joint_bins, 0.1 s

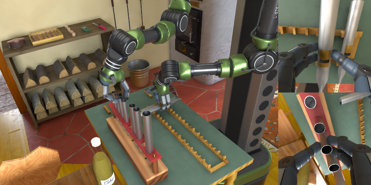R joints -32 36 66 -19 -74 -142, 630 95 216, -11 4 -99, -99 9 11, 8, tips 0 -14 144, 12 12 146, -12 12 146. L joints -23 -5 95 37 -70 112, 415 12 56, 2 -2 -100, 12 -99 2, 20, tips 0 19 144, 12 -18 146, -12 -18 146. Torso joints 629. Base. Camera 781 864 767, -24 -79 -56, -93 35 -8

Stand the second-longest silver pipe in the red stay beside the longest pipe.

128 128 128 128 128 128 23 128 127 128 128 129 128 128 129 128 136 123 137 136 124 109 11 128 128 128 128 128 128 128 128 128 128 128 128 128
